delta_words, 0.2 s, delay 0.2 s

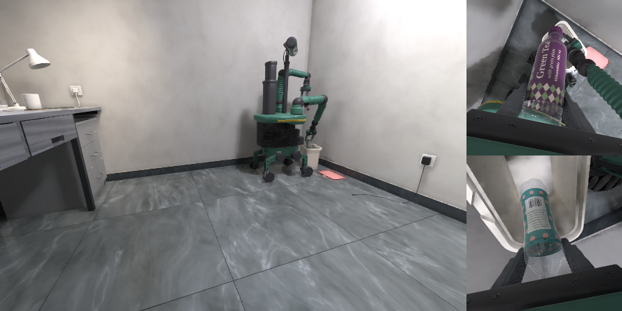R 926 495 2374, -2 86 51, -100 -1 -2, 62. L 825 14 2364, -11 99 -8, 59 0 -81, 58. Base. Camera 822, -1 28 96, 100 2 0

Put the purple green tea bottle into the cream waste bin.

R right 1 down 99 away 12 tipaway 0 close 9 L right 0 tipaway 0 close 10 B500500500
